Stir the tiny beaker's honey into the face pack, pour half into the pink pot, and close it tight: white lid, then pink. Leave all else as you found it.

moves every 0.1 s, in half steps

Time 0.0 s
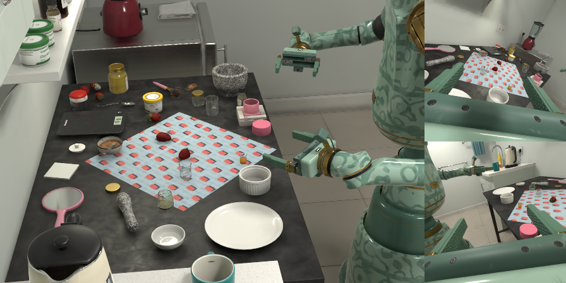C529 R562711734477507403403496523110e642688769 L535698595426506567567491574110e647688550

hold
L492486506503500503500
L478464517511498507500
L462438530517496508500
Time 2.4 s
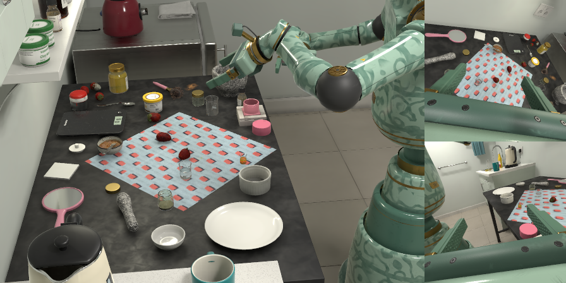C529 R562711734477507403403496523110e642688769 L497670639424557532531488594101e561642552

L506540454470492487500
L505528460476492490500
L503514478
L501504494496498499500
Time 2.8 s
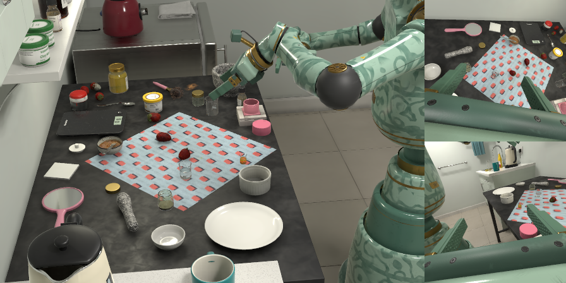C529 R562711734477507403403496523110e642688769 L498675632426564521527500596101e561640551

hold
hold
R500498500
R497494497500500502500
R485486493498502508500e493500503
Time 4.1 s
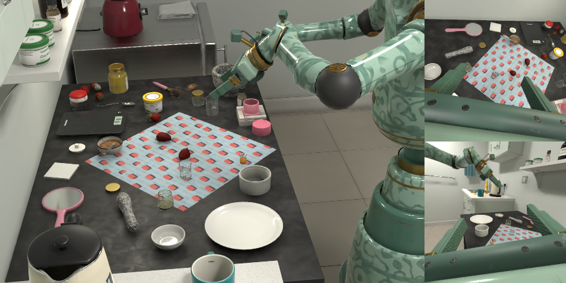C529 R537682722465483408414467539110e628684772 L498675632426564520527500596101e561640552

R419378461477524519500e448474511
R422378464477526511500e448470513
R426386466479526503500e450464513
R430398467481526496500e450458513
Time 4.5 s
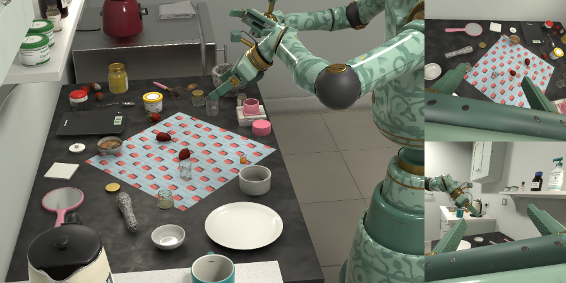C529 R520657714452466419426467558110e617677774 L498675632426564520527500596101e561640552

R434416464485524486500e452454512
R441438464489524475500e456452512
R447462463497522469500e460448513
R457490463505518462500e464446512
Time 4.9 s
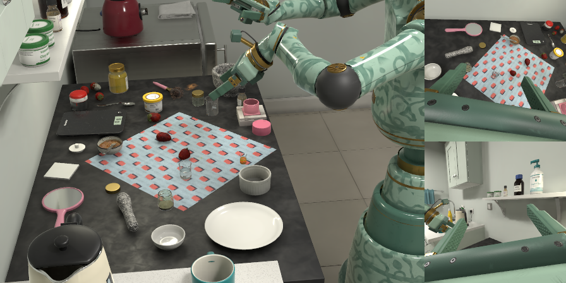C529 R507644706435468431432483572110e607667776 L498675632426564520527500596101e561640552

R469512464510516457500e469446511
R485532466517514453500e475444513
R501552467523508452500e476444513
R514562475528506451500e481444512
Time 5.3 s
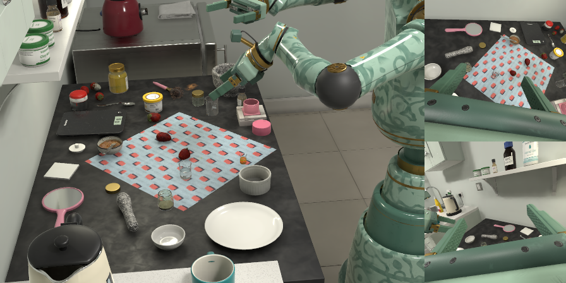C529 R502650698423498436436496577110e601656779 L498675632426564521527500596101e561640552

R527568482531502454500e484446509
R538568488533500456500e490448510
R546564496532498460500e492454508
R549558501531496462500
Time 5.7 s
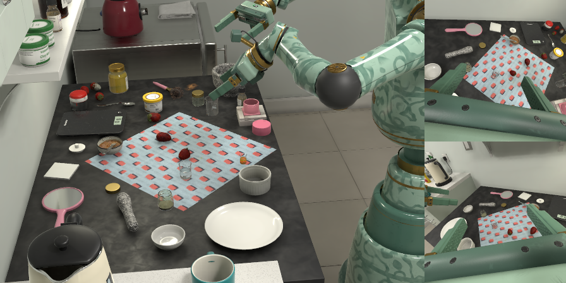C529 R509664696428536440436500577110e599646781 L498675632426564521527500596101e561640552

R548552505528496467500
R545542508523496472500
R537532509519496478500
R529522507514496485500
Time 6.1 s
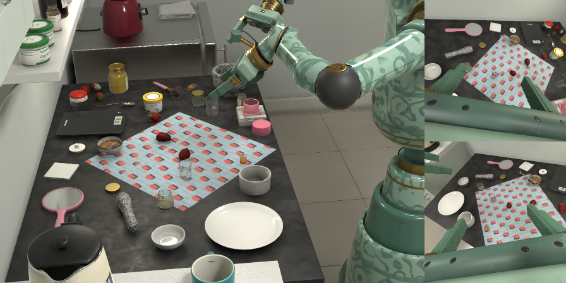C529 R519673697440560447434500575110e598640782 L498675632426564521527500596101e561640552

R518514504509496490500
R508506502
hold
hold
hold
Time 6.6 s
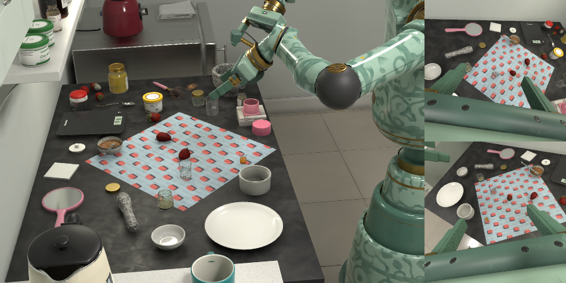C529 R521675698444564448433500574110e598639782 L498675632426564521527500596101e561640552

hold
hold
R502498500
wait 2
L500478500
L500458500
L502450500
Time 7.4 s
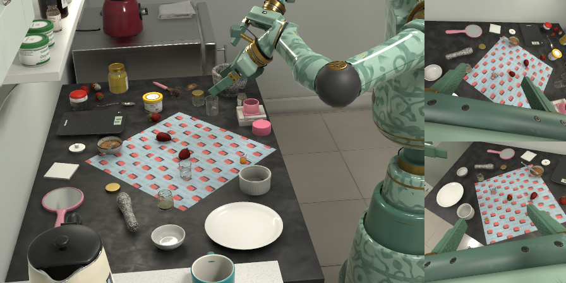C529 R521675698444564448433500574110e598639782 L498671632426564521527500596101e560638552

L502456500
L500474500
R500498498 L500490500
hold
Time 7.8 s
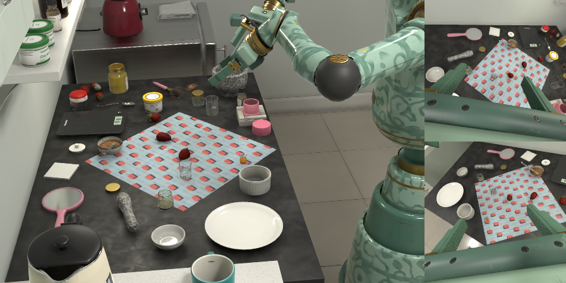C529 R521675698444564448433500574110e598639782 L498665632426564521527500596101e560635552

hold
hold
B502498502
B506495506
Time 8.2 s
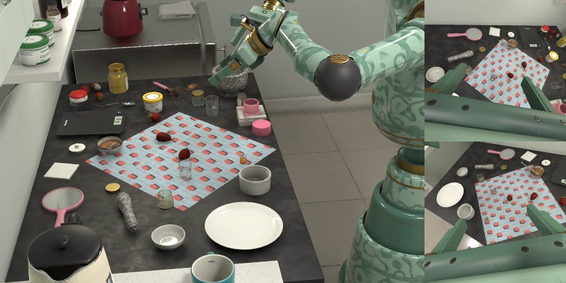C529 R521675697444564448432500574110e597639782 L498665632426564520526500596101e560635552

B511492510
B515489513
B519487517
B522484520
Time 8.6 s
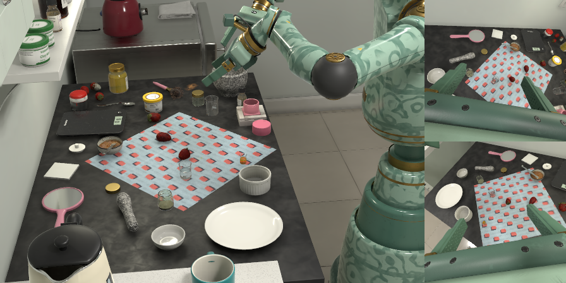C529 R512675698446564446429500571110e587639785 L493665632425564517522500597101e559635554

B524482522
B526481523
B527481524
B527481524
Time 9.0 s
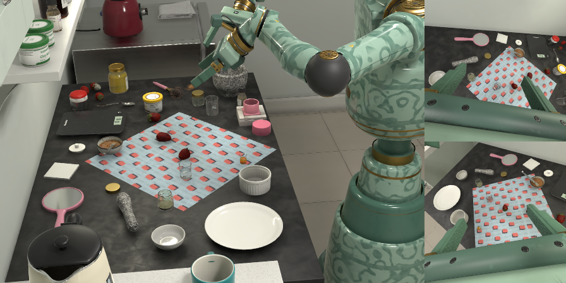C529 R500675698450564442424500566110e569639790 L485665631424564512516500599101e556635557

B525482522
B524483521
B521485519
B517488515
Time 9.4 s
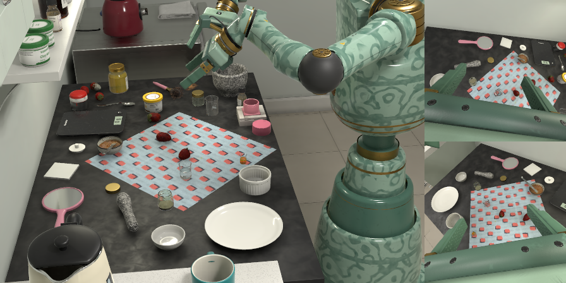C529 R489675697454564439421500561110e551639793 L478665629424564507510500600101e553635560

B513491512
B508494508
B504496504
hold
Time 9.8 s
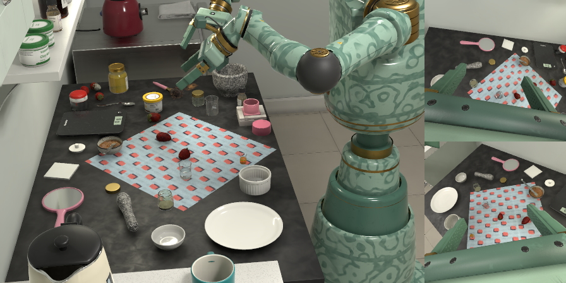C529 R485675697455564438419500559110e544639794 L476665628424564506508500600101e552635561

hold
hold
hold
hold
hold
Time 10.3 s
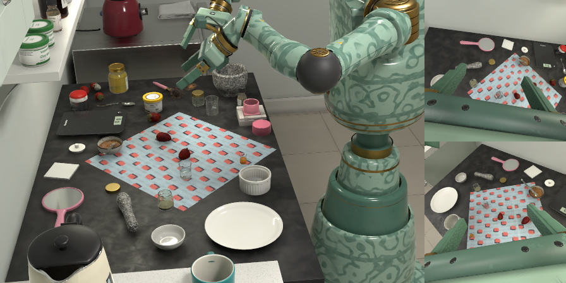C529 R485675697455564438420500559110e544639794 L476665628424564506508500600101e552635561

R500504500 L500504500
R500516500e498522500 L500516500e498522500
R500530500e496540501 L500530500e494540499
R500542500e493552503 L500542500e492552498
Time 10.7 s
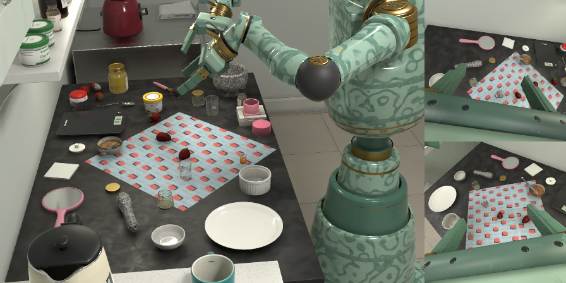C529 R485680697455564438420500559110e544644794 L476670628424564506508500600101e552640561

R500548500e493556503 L498548500500500500500e493554496
R500556500500500500500e493560503 L500556500e492560498
R500554500e493558503 L500554500e492558498
R500546500e493552503 L500546500e490552498
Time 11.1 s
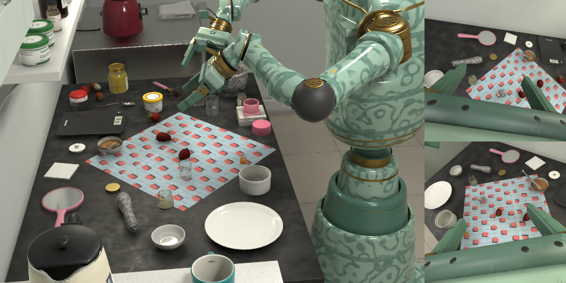C529 R485692697455564438420500559110e543656795 L475682628424564506508500600101e550652561

R502542500e493550503 L500542500e490550498
R500538500e493546503 L502538500e490546498
R500540498e491546502 L502540500500500498500e490546498
R500538498e491544502 L500538500e488544497
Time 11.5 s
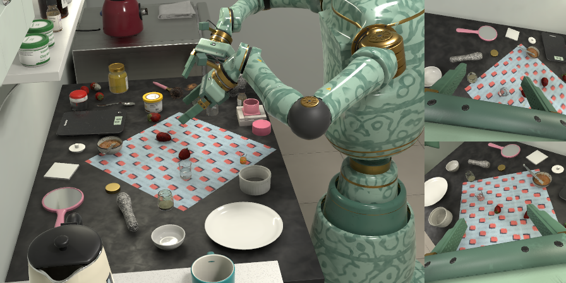C529 R485701697455564438420500559110e541666796 L475691628424565506508500600101e548662560

R502538500500500498500e493546505 L500540500500500500500e488546497
R502538500e493546505 L500538500e489546495
R502542500e491548504 L502540500e489548495
R500540500e491548504 L502540500e489548495
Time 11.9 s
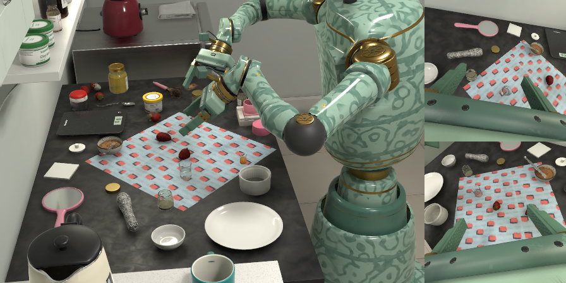C529 R485709697455565439420501559110e539676796 L475700629424565506508500600101e546672559

R502542500e491550504 L502542500e489550495
R502540500e493548505 L500540500e488550497
R502534498500500502500e493546505 L502534500e488546497
R502526498e491540504 L502524500e486540497
